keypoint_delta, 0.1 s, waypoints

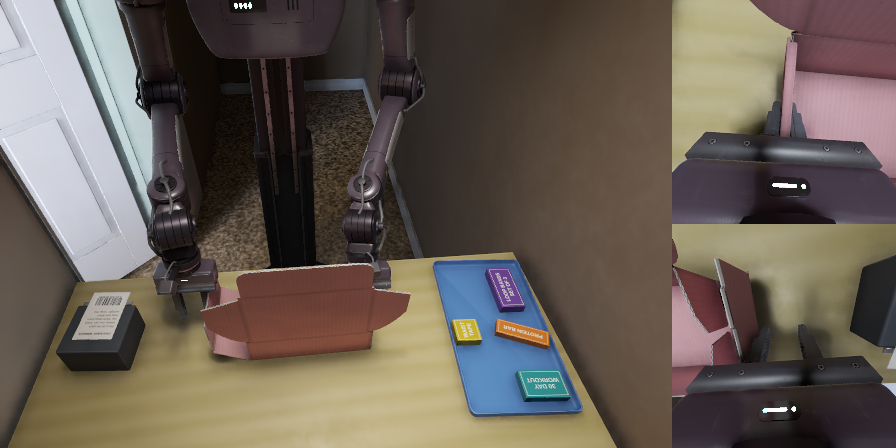R -285 757 526, 2 98 -17, -99 0 -10, 40. L 69 799 545, 5 89 -46, -99 0 -11, 9. Base. Camera 824, 1 69 72, 100 -1 0

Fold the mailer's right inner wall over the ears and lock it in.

R517490501517500501481500497 L498516502507498499498498498 B499500500
